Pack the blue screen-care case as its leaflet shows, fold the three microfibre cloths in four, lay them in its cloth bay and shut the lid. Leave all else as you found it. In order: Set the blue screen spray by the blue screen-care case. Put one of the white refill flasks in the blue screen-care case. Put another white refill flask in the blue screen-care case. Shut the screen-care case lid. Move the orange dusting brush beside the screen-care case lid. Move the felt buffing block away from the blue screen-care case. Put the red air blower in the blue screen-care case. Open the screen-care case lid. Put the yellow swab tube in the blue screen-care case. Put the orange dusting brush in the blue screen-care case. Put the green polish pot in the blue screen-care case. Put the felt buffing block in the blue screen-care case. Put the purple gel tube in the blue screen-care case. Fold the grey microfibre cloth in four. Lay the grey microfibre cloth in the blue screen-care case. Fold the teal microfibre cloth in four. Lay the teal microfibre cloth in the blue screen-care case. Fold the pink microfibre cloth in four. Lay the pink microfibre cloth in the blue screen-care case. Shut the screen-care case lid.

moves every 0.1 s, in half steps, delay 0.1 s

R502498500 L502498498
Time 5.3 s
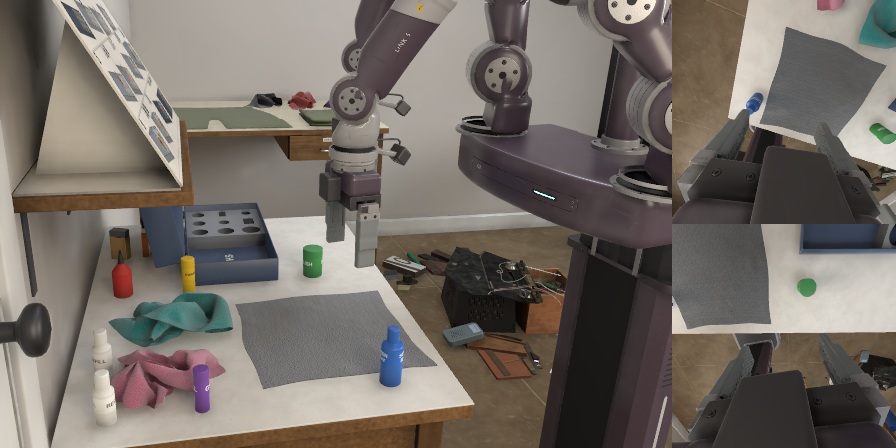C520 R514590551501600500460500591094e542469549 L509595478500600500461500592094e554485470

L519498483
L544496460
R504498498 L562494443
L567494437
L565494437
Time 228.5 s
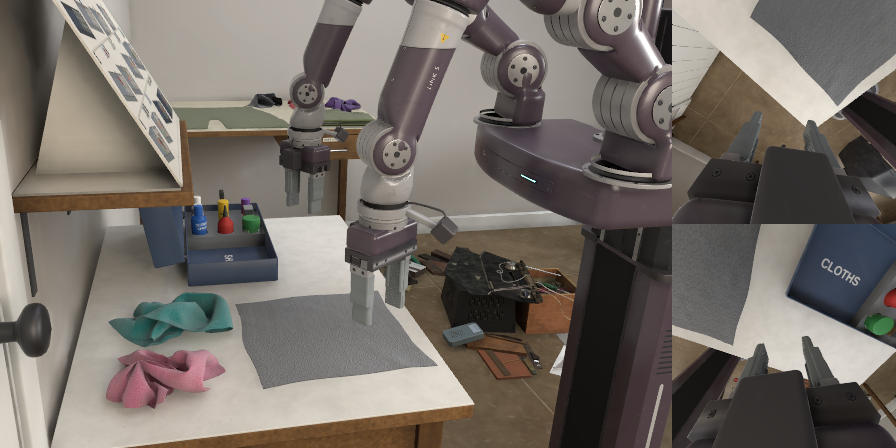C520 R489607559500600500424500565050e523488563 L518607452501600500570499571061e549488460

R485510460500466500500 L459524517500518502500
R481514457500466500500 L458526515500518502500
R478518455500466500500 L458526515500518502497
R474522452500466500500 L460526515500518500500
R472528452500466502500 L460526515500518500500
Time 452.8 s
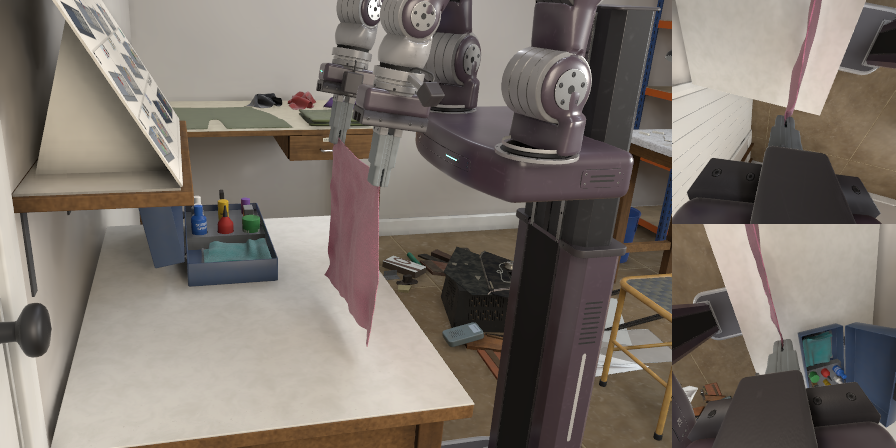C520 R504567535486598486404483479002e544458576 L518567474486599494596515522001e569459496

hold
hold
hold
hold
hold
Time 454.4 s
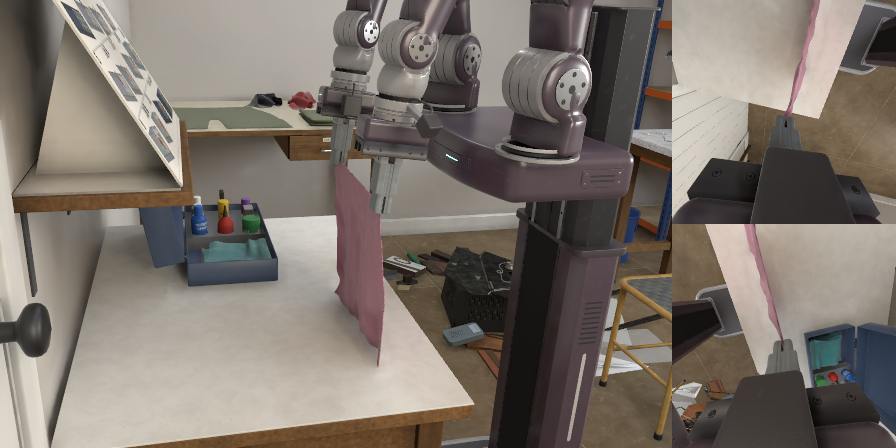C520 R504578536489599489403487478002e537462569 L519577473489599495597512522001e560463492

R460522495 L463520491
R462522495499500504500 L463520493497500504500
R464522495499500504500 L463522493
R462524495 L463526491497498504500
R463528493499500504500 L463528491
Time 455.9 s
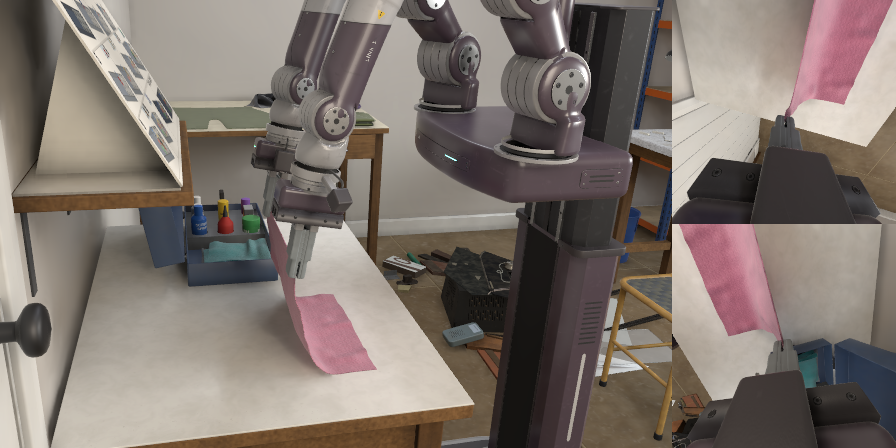C520 R474601529483598487404481478002e512484557 L489601466482598494596519522001e531484482

R470532496497500506500 L471530494497500504500
R470532496 L471532492497500504500
R472532496499500504500 L471532492499500504500
R472532496499500504500 L471532492499500504500
R470530496497500506500 L473530492497500504500
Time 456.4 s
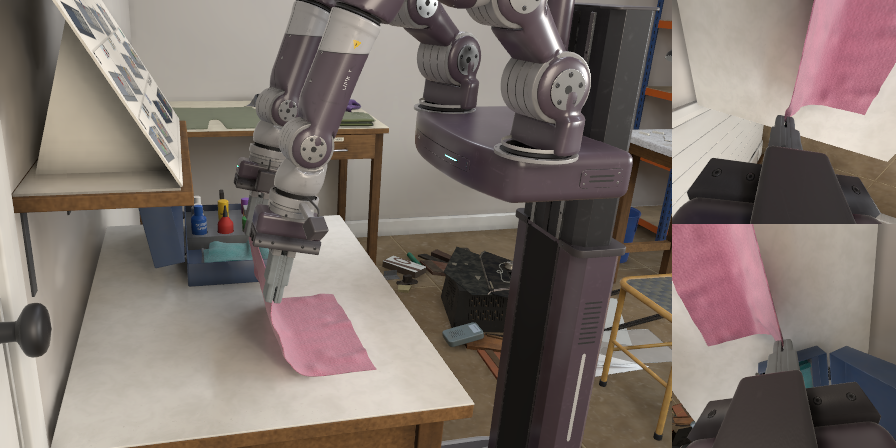C520 R466610527480597485405478479002e506493555 L480610465480598493595521522001e524493481

R470530496497500506500 L473530492497500504500
R470532496 L471530494
R470532496499500504500 L471530492499500504500
R472530496499500506500 L473528492
R484516500 L484518496
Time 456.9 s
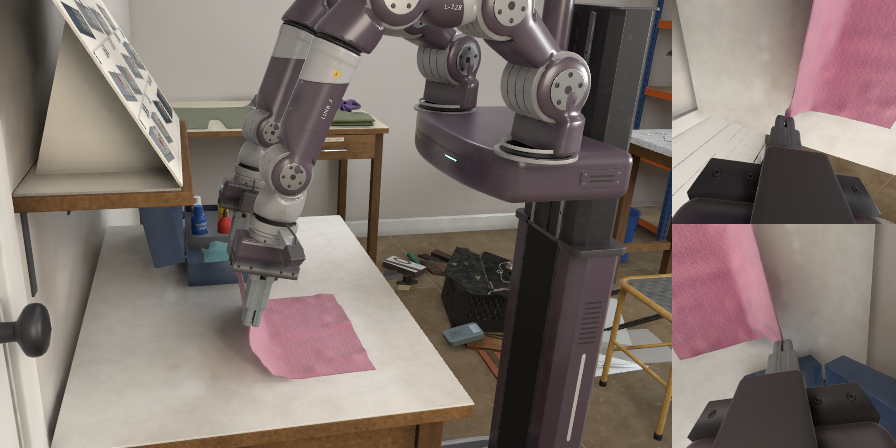C520 R458619525477596484406474479002e501503554 L472619463478597492595523522001e519503479

R494504501 L496504499498500502500
hold
R501496504
hold
L500498498
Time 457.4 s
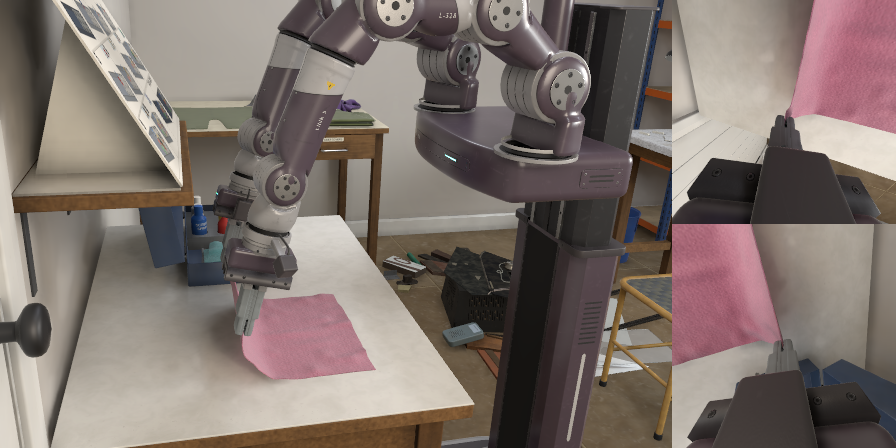C520 R456621524475596484406472479002e500506554 L470621462477597492595524522001e517505479

hold
hold
hold
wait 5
R515502506498500502500 L516502502498498502500
R527508508496500503500 L529506506497498504500
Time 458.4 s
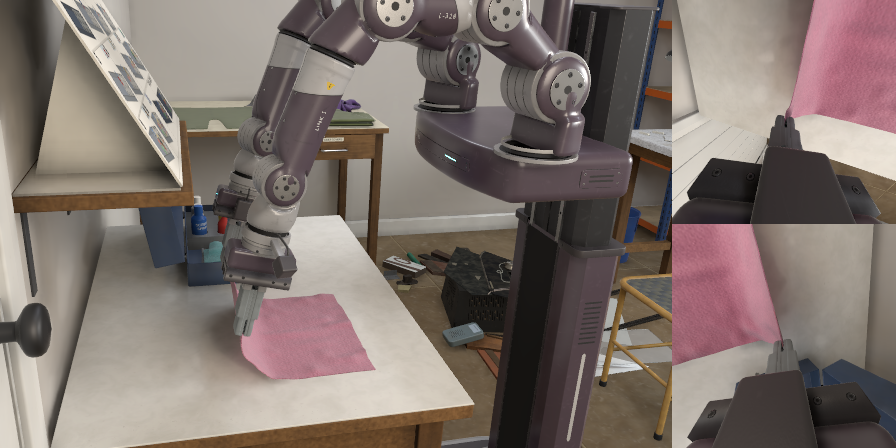C520 R456621524476596484406472479002e500506554 L470621462477597492595524522001e517506479

R535510509495500505500 L537508507497500506500
R535510509495500505500e514504500 L538510505497500506500e504500499
R537510509496500503500 L538508505497500506500e504498497
R537506509496500503500 L537506507497500504500e506498497
R539502511496500503500 L539504507497500504500e508498499
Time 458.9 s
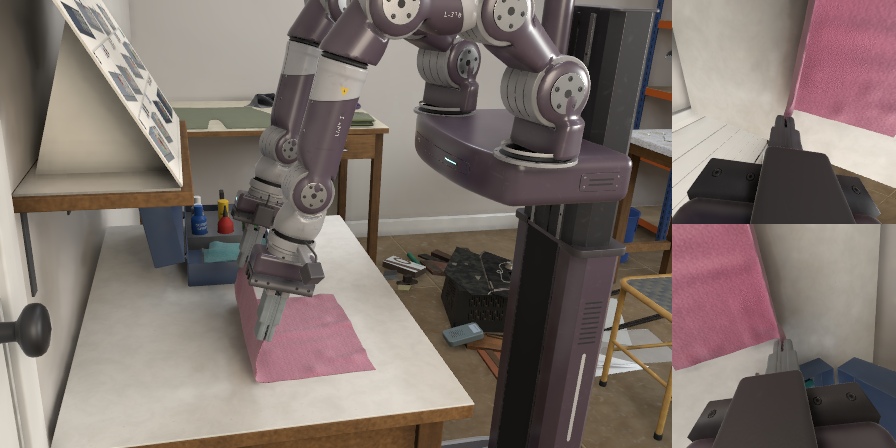C520 R465625526472594480407468481002e503505553 L479624464472596490593529522001e519504479

R541504513495500505500 L543506510497500504500e508500499
R541504511495498505500 L543504510497500506500e508498499
R541506511496498503500e506502497 L541502509497500506500e506498499
R539508511496500503500e511506495 L541506509497500504500
R537510511496500503500e509510495 L537508509496498503500
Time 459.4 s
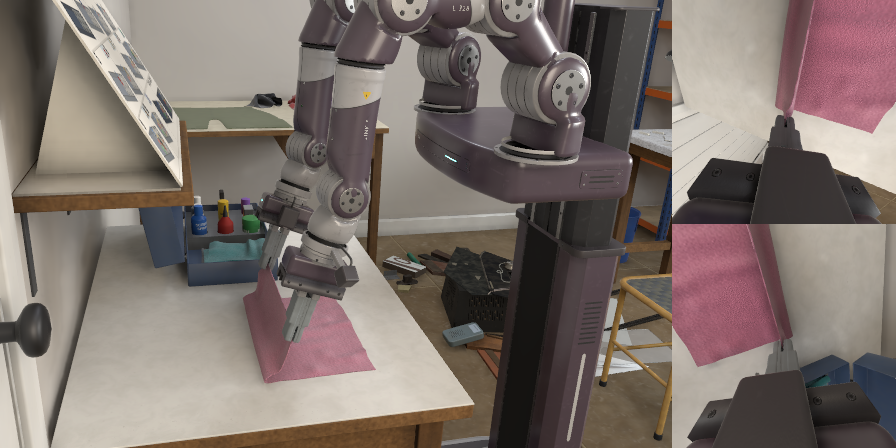C520 R474626528469592476409464481002e505505552 L489626466469594489592533521001e521504478

R535512511496500503500e507514493 L535512509496498503500
R533514510496500503500e505514493 L533514508497500504500
R533514510496500503500e505518495 L533516508497500504500e501510496
R533516510496500503500 L533516508497500504500e495518491
R531514510496500503500e499512494 L533516508497500504500e497520496
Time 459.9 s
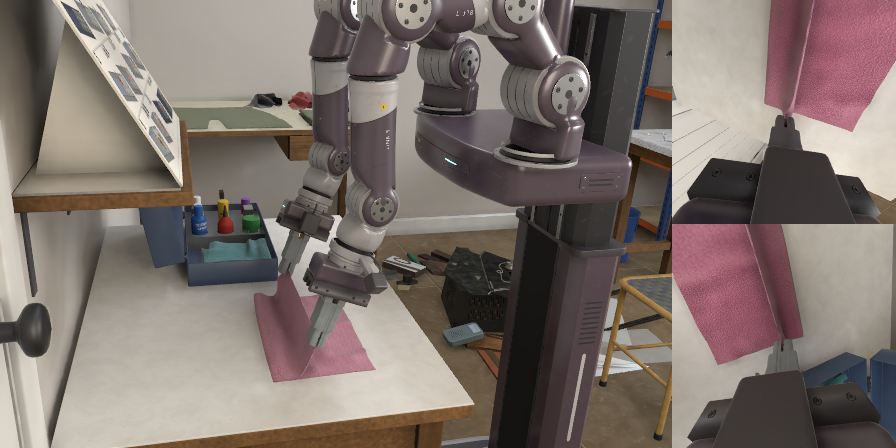C520 R483630531466590472410461483002e506509550 L498629469466593487591536520001e522507478

R531514510 L531514508497500504500
R529514510498500502500 L527512506
R525512507498500502500 L526512505498500502500
R525512507496498499500 L525512507
R525512509 L525512507498500502500
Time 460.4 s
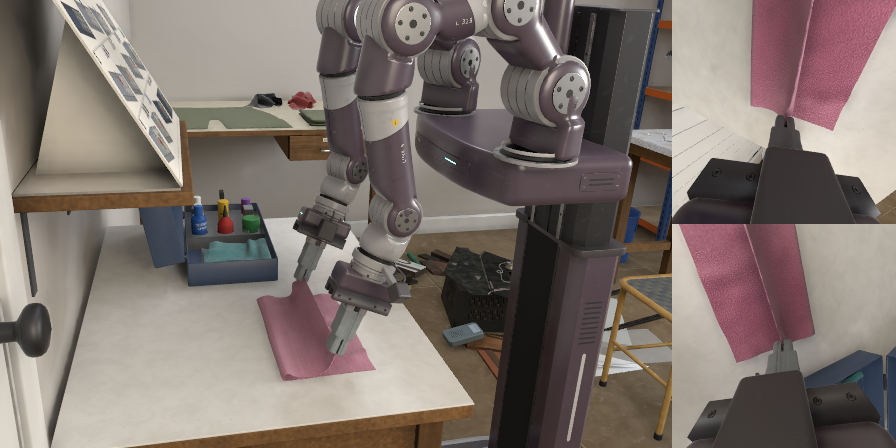C520 R490634532465588470410459484002e507513548 L505633470464592486590539520001e522511477

R525512509498500500500 L525512507
R523510509498500502500 L524512505498498502500
R515506506 L516506504
hold
L502498500
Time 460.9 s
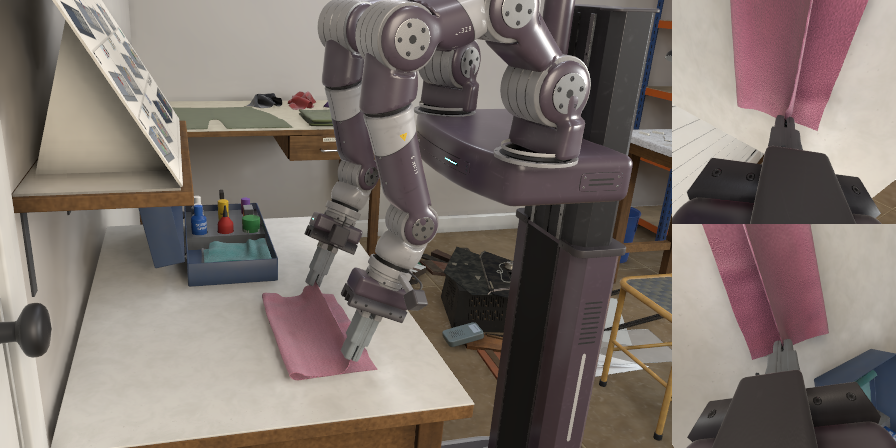C520 R495637534465588467411458484002e508517546 L511637472463591484589540520001e522516476

hold
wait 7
R509502505 L510502501
R515504506 L518506504498500502500
R519506507500500498500 L522508505
R519506507 L522508505498500502500
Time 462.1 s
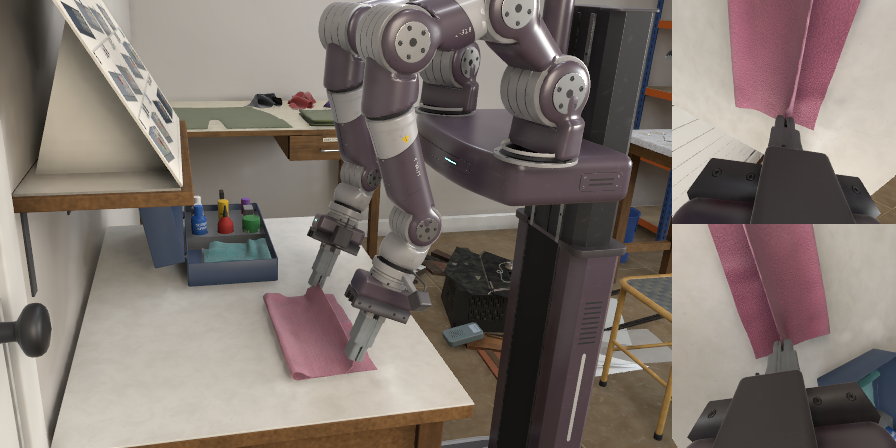C520 R496637534465588467411458484002e509518546 L512637472462591484589540520001e523517476

R519506507498500500500 L522506505498500502500
R519506509498500500500 L522506505498500502500
R521506509 L522508505498500502500
R519506507500500500514 L520508505498500502514
R512502504 L514502504
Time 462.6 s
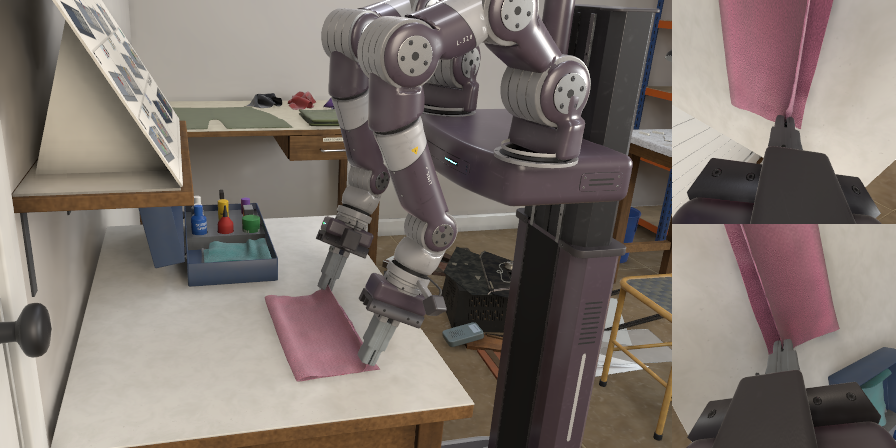C520 R501639535466588466410459484002e510521544 L518640474461590483589542519001e523521475

R506496503500500500514 L506496503498500502514
R508494503 L506494503
R513496506 L512496504
R521492507 L521492507
R525486507500500500506 L527488508500500500506
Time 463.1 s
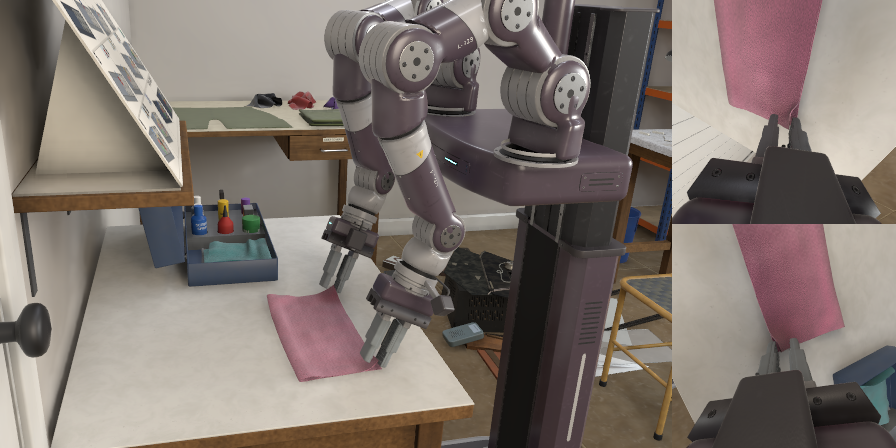C520 R504639536466588466410459484018e511522543 L520640474460590482588543519018e524522475

R529478508 L529478508
R527470508500500498512 L525468507500500498512
R514458504505500491500 L511458506501500494500
R498450500512500483500 L498450502504500488500
R486446498517500480500 L488446498508500483500
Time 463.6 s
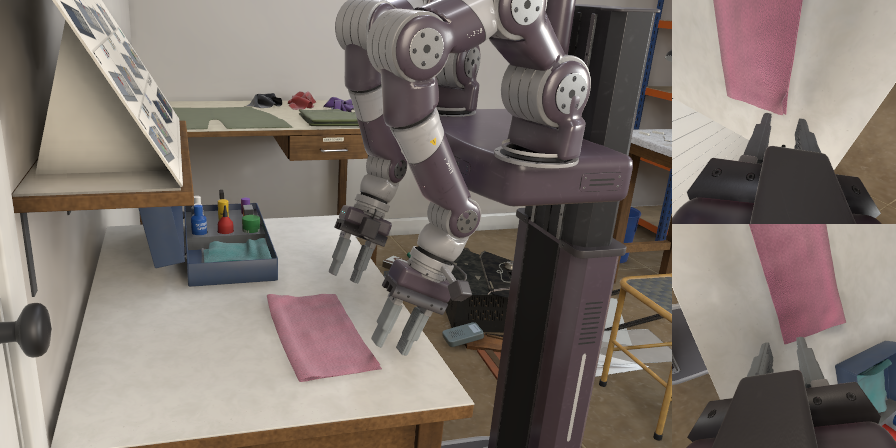C520 R510633538468589468409462484036e516515542 L526633475462591483589541519036e526516475

R484446498519500480505 L484446498511500479505
R486450498521500481500 L486450498511500475500
R490458499520500483500 L490458499511500475500
R494474499513500490500 L494474499506500485500
L498490500
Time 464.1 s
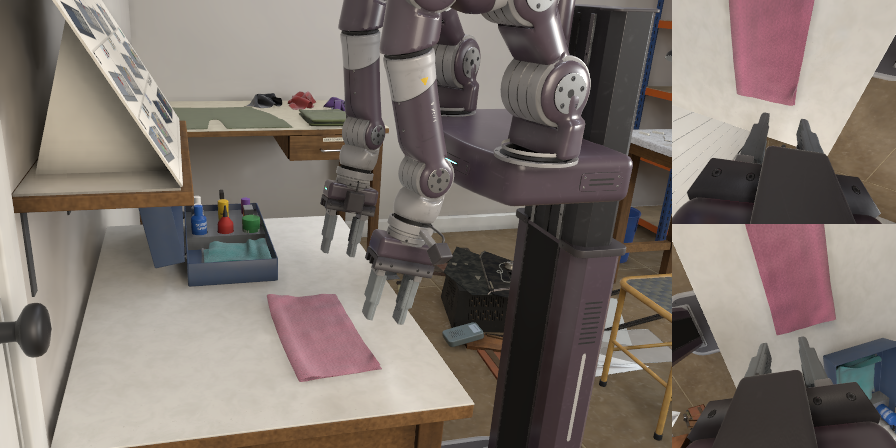C520 R506620537484597484404481479041e517494548 L523620475479597491595522521041e530495478

R500498500500500498500
hold
L502498502
hold
hold
hold
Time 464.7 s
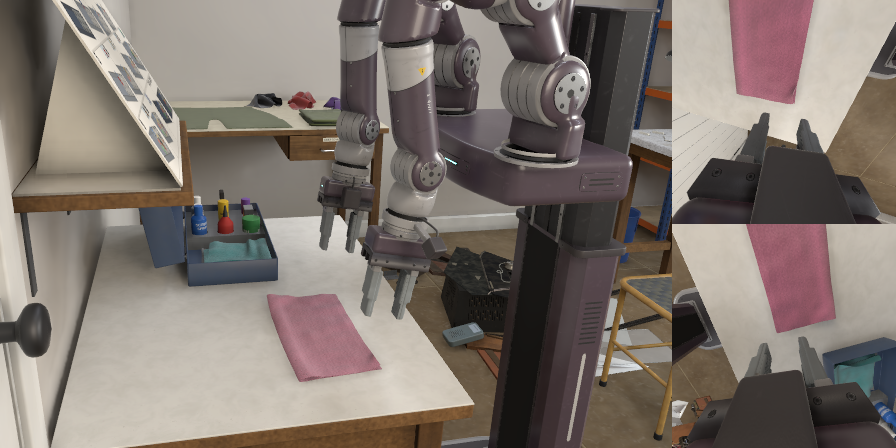C520 R506619537487598486404484479041e517493549 L523619475482598492596520522041e530493478

L502498502
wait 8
R501500494501512496500 L489500505501510494500
R500500486503524490500 L477502505501520490500
R498502482504530488500 L471502506502526488500
R497502479504530488500 L473502506502526488500
R498502482505530491500 L473502506503526490500
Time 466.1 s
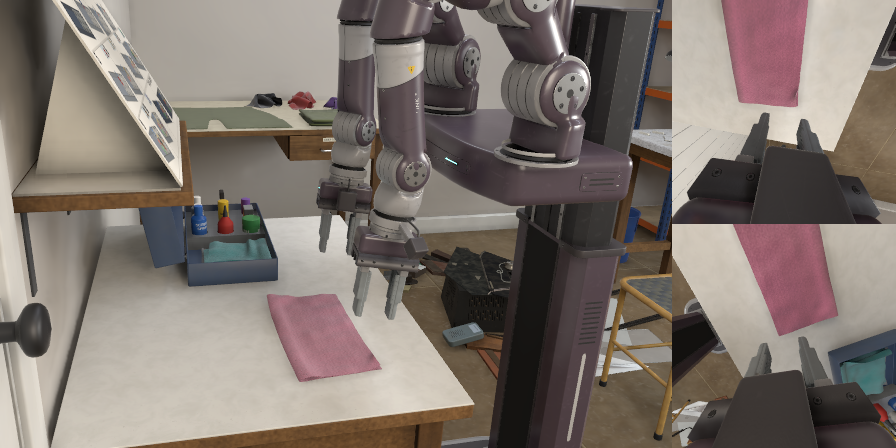C520 R505619534490599489401489492041e518493547 L519620475487599494599514510041e528493479

R499500480505530491500 L473502505503526490500
R501502480505530491500 L475502505502526488500
R499502480505528491500 L473502506502526488500
R498502482507528493500 L473502506503526490500
R498500482507530493503 L473502506503526490503
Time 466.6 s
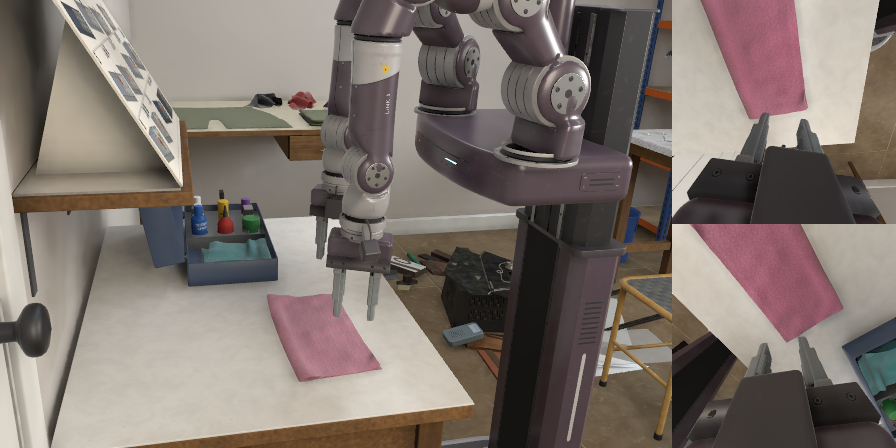C520 R505620528497600496402498519041e518495544 L511621477496600499599503486041e524495481

R501500480509530493500 L475504507503526490500
R501502480507530493500 L475502507503526490500
R503504480502528500500 L478504513503526492500
R507508481495528505500 L481506520504528497500
R511508481493526507500 L483506524504528499500
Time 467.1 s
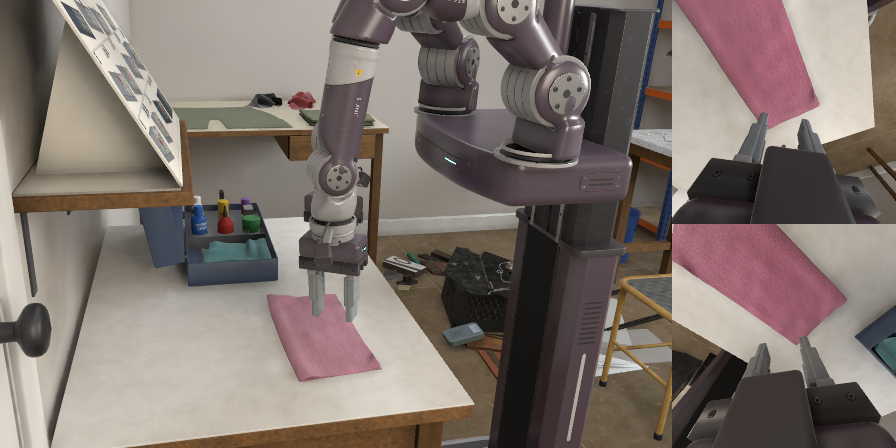C520 R504621523502600503411500545044e518498540 L504622478506600502593495463044e520498483

R511508481491524507500 L485506524504528499500
R509508481491524509500 L485506524504528497500
R509508481493526509500 L485506524504528497500
R509508481493526507500 L485506524504528497500
R510508483493526507500 L485506522504528499500
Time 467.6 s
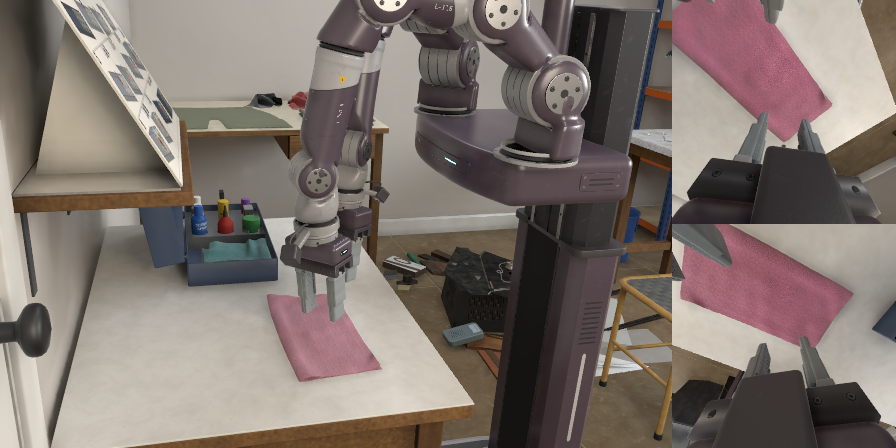C520 R506624517494600497424497565044e522500537 L500624484509599504580495440044e517502487

R510508483493526509500 L485508522506528499500
R510508483493526509500 L483506524506528499500
R510508483493526507500 L485506524504528497500
R508506483493526507500 L485506522504528497500
R508508483493526507500 L485508522504528499500
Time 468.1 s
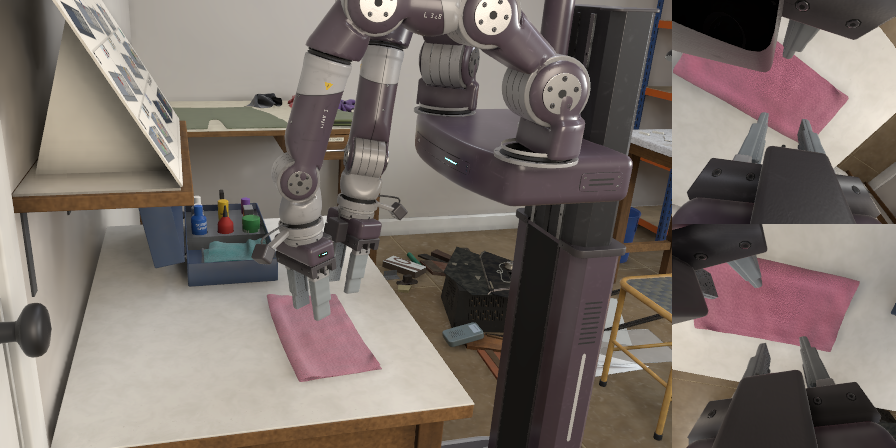C520 R508626512485599493441497581044e530505539 L495626490513599505561496421044e514505491

R509508481493526509500 L483506522504528499500
R510508483493526509500 L485506524504528497500
R510506483493526507500 L485506522504528497500
R508506483493526507500 L485506522504528499500
R506510483493524507500 L485510522504526499500
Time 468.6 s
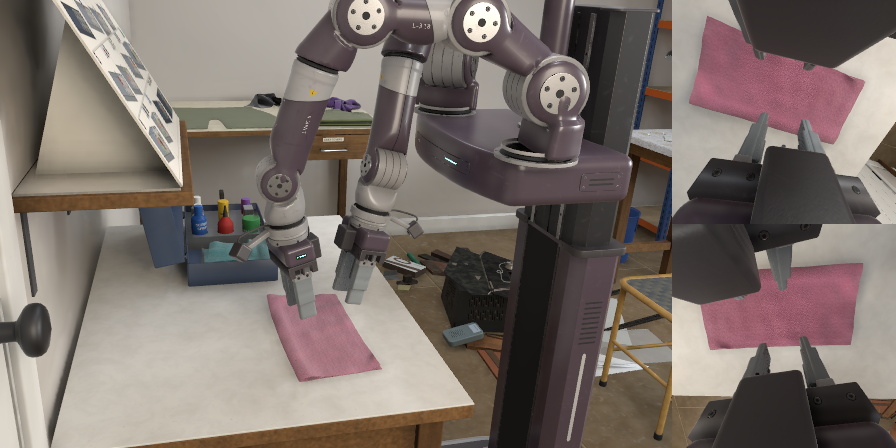C520 R510629506475597492464498593044e539513541 L490629496518598505536498407044e510511496

R506524489495516505500 L490522515504516499500
R504538499 L497536506
R502542502 L502540500
R502536502 L502536500
R502528500 L500528502
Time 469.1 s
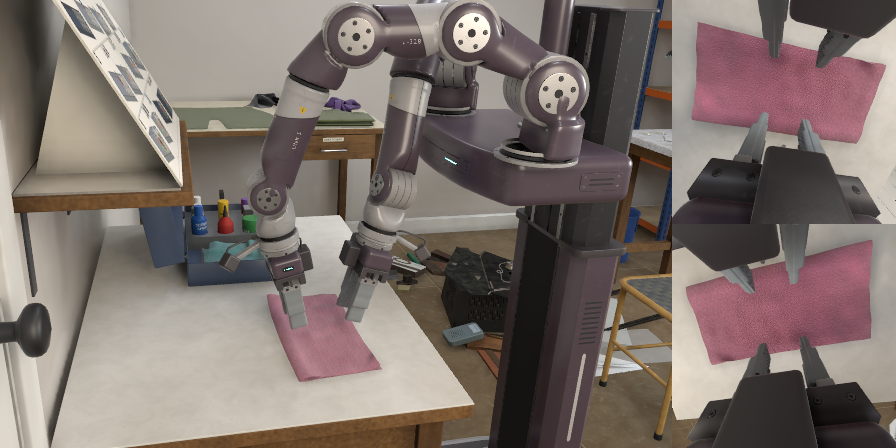C520 R511636505471596493474500596044e540521540 L489636498520598506527500404044e508518497

R502522500 L502522502
R502516502 L502514502
R502510502 L502510500
R502504500
R502504502
